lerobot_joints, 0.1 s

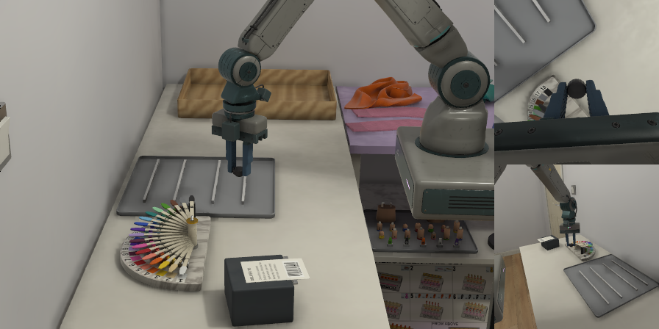R joints -5 35 18 105 -16 43 -30, 537 159 138, 0 -1 -100, -88 47 0, 26. Torso joints 534. Base. Camera 434 1792 806, 5 -93 -37, -100 -5 0
{"j1.pos": -4.8, "j2.pos": 35.1, "j3.pos": 18.1, "j4.pos": 104.7, "j5.pos": -15.8, "j6.pos": 42.7, "j7.pos": -30.2, "grip.pos": 24, "t1.pos": 534.0, "forward.pos": 0.0, "left.pos": 0.0, "turn_left.pos": 0.0}

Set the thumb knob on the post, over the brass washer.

{"j1.pos": -3.5, "j2.pos": 39.0, "j3.pos": 24.2, "j4.pos": 98.9, "j5.pos": -21.3, "j6.pos": 46.4, "j7.pos": -48.8, "grip.pos": 0, "t1.pos": 534.0, "forward.pos": 0.0, "left.pos": 0.0, "turn_left.pos": 0.0}
